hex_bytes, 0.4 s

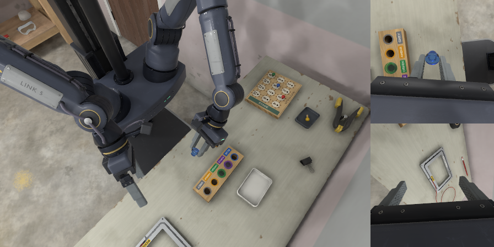R -152 549 121, 31 78 -54, 28 -62 -73, 110. L 1 649 262, -39 86 -33, -59 4 81, 29. Camera 722, -5 87 49, 100 6 0

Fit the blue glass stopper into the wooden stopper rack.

80080080080080080000065561169779445F8F7FFF
